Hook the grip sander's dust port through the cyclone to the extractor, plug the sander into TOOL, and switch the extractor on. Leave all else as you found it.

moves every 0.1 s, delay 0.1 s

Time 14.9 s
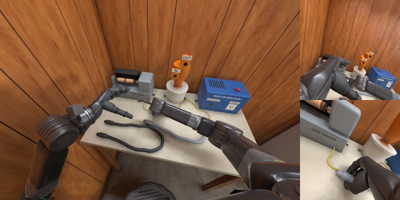C546 R508655373486599506537500593025t515525625i521564626m504564625r488561622l472564610e572605303 L479579325583548529517528406096t515512623i521394624m504394625r487393622l472396602e408623249 E491546

Rt503533489i499481495m500494498
Rt506548476i499473489m500489494
Rt507552470i498470486m501486494r500497499l500498500
Rt507551470i499468485m501485493r500496499
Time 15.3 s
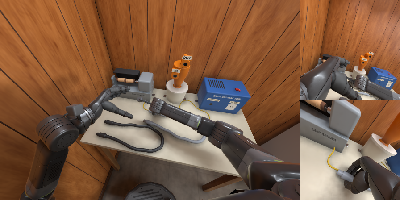C546 R508655373486599506536500593020t516529624i519563626m504564625r487560622l472560609e572605304 L479579325583548529517528406096t515512623i521394624m504394625r487393622l472396602e408623249 E491546

Rl500498500
Rt507551470i498466485m500483493r501491496l500498500
Rt507551469i497466484m500482493l500497500
hold
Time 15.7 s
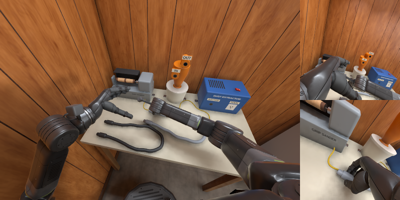C546 R508655373486599506537500593020t516529624i521563626m504564626r487560622l472558610e572605304 L479579325583548529517528406096t515512623i521394624m504394625r487393622l472396602e408623249 E491546

Rt507552468i498464483m501481492r501492497l501498500
hold
hold
hold
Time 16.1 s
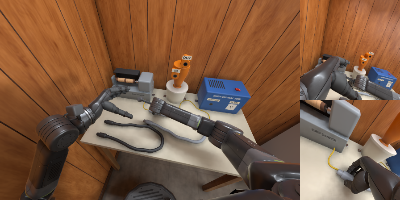C546 R508655373486599506536500593019t516529624i521563627m504563626r487559622l473555610e572605304 L479579325583548529517528406096t515512623i521394624m504394625r487393622l472396602e408623249 E491546

Rt507553467i498464482m501481491r501492497l500499500
hold
hold
hold
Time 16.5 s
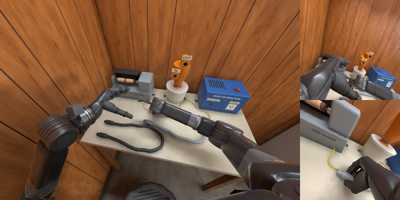C546 R508655373486599506537499593019t516529624i522563627m504563626r488559622l473554610e572605304 L479579325583548529517528406096t515512623i521394624m504394625r487393622l472396602e408623249 E491546

R500501499
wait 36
R502492499e504495504
R505483498499501500500
R512479496497505502500
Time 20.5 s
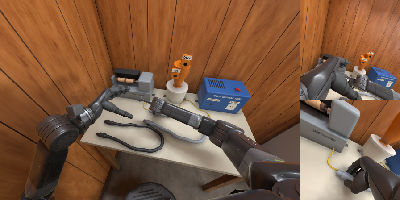C546 R509651373486599506537500593019t516529624i522562627m504563626r488559622l473554610e574603304 L479579325583548529517528406096t515512623i521394624m504394625r487393622l472396602e408623249 E491546

R519482493494510503500
R524486490491514504500
R527487488490516505500
R529488487490516506500
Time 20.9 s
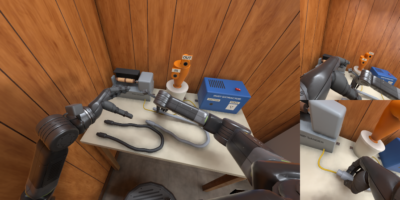C546 R517645369480598498553512584019t516529624i522562627m504563626r488559622l473554610e579602303 L479579325583548529517528406096t515512623i521394624m504394625r487393622l472396602e408623249 E491546

R528488488492515506500
R517492492495510503500
R506496496
R500498499499500500500
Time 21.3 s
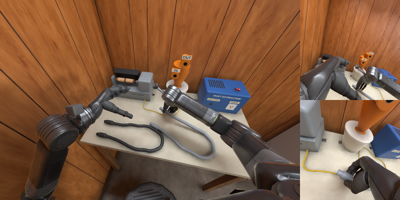C546 R525642366474596494563522574019t516529624i522562627m504563626r488559622l473554610e583602301 L479579325583548529517528406096t515512623i521394624m504394625r487393622l472396602e408623249 E491546

hold
hold
R512493493497507503500
R525487488493514506500e518495493
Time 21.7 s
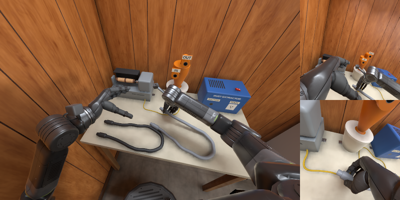C546 R526641365472596493565524572019t516529624i522562627m504563626r488559622l473554610e585602301 L479579325583548529517528406096t515512623i521394624m504394625r487393622l472396602e408623249 E491546

R533483485492517508500
R534482485492516508500
R535483485493516508500
R536483485494516509500
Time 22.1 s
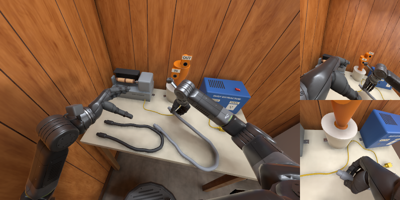C546 R539635359459591492576539552019t516529624i522562627m504563626r488559622l473554610e595600296 L479579325583548529517528406096t515512623i521394624m504394625r487393622l472396602e408623249 E491546

R538486485494516510500
R540489486494516510500
R543494488495516510500
R545498488496516510500e532489470
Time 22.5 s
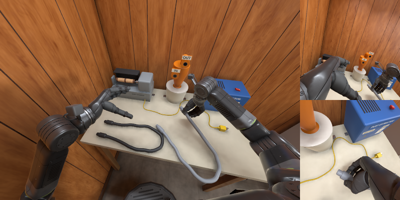C546 R556630354444583497579554530019t516529624i522562627m504563626r488559623l473554610e607598285 L479579325583548529517528406096t515512623i521394624m504394625r487393622l472396602e408623249 E491546

R548504489496516510500
R551508491497516510500
R552513494497516511500
R550515498498516511500
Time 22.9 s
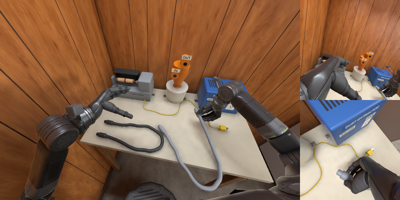C546 R576634351432573508574567510019t516529624i522562627m504563626r488559623l473554610e619593271 L479579325583548529517528406096t515512623i521394624m504394625r487393622l472396602e408623249 E491546

R547516504499516510500
R543516511500516510500
R535514519501515510500
R526511523501514509500
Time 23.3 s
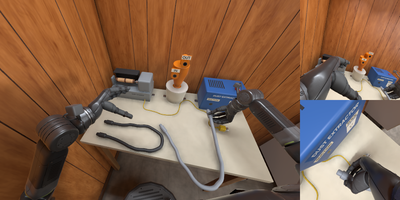C546 R594640356426562525563578494019t516529624i522562627m504563626r488559623l473554610e620593266 L478579325583548529517528406096t515512623i521394624m504394625r487393622l472396602e407623249 E491546

R516507523501509506500
R508504519500504502500
R503502511
hold
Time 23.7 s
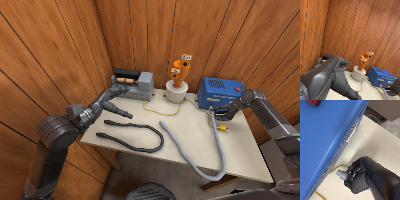C546 R599643364425558531558581490019t516528624i522562627m504563626r488559622l473554610e617595271 L478579325583548529517528406096t515512623i521394624m504394625r487393622l472396602e408623249 E491546

hold
hold
R499498499
hold
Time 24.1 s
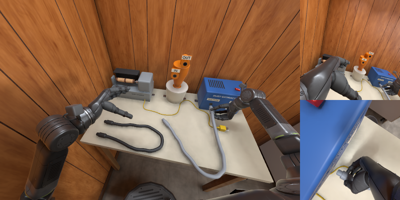C546 R599643364425558532558581490019t516528624i522562627m504563626r488559622l473554610e616595272 L478579325583548529517528406096t515512623i521394624m504394625r487393622l472396602e408623249 E491546

R499499499500500501500
hold
R501498502500501500500
R502497507
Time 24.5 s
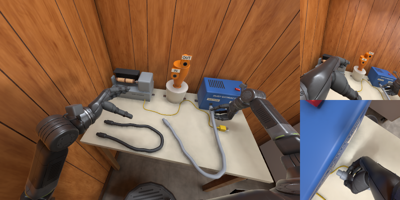C546 R599643364425558532558581490019t516528624i522562627m504563626r488559622l473554610e616595272 L478579325583548529517528406096t515512623i521394624m504394625r487393622l472396602e408623249 E491546

R502497509500501500500
R502497509
R502498508500501500500
R501498507
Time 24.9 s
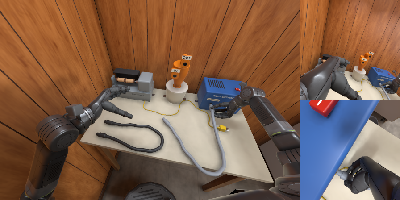C546 R601642367425558533558581489019t516528624i522562627m504563626r488559622l473554610e615595274 L478579325583548529517528406096t515512623i521394624m504394625r487393622l472396602e408623249 E491546

R500498506
R500498505
R500498504
hold
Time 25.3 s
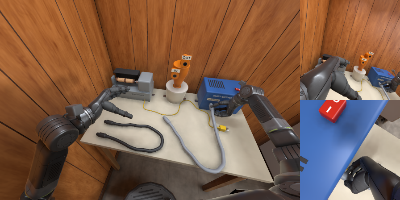C546 R601642370425558533558581489019t516528624i522562627m504563626r488559622l473554610e614595278 L478579325583548529517528406096t515512623i521394624m504394625r487393622l472396602e408623249 E491546

hold
hold
hold
R500498505
R500498509
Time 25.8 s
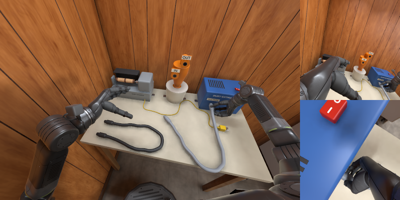C546 R601642370425558533558581489019t515528624i522562627m504563626r488559622l473554610e613595278 L479579326583548529517528406096t515512623i521394624m504394625r487393622l472396602e408623249 E491546

R500497512
R499497512
R499495513
R498495515
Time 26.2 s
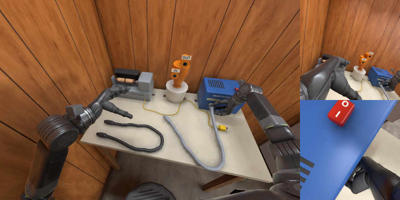C546 R602642372425558532558581488019t514528624i522562627m503563626r487560623l473554610e612595282 L479579326583548530517528406096t515512623i521394624m504394625r487393622l472396602e408623249 E491546

hold
hold
hold
R498496506
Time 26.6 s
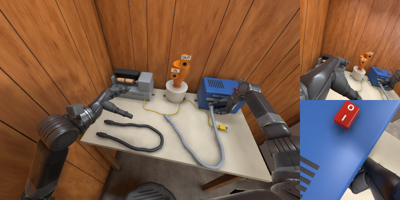C546 R602642374425558532558581488019t514529624i522562627m503563626r487560623l473554610e611595284 L479579326583548530517528406096t515512623i521394624m504394625r487393622l472396602e408623250 E491546

R498497502
R498498499
R498499497
hold
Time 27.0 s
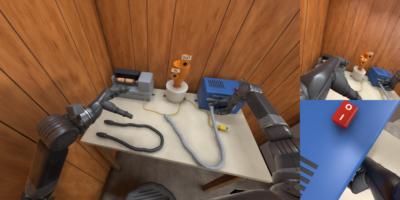C546 R602642373426558533558581489019t515528624i522562627m503563626r487559622l473554610e612595281 L478579326583548529517528406096t515512623i521394624m504394625r487393622l472396602e407623249 E491546

hold
hold
Rt507550472i497468485m501484492r501494497l499501500
R498499498t503529489i498486494m501496497r500504499l499509501
Rt500499499i499507499m501509499r500513499l499520501
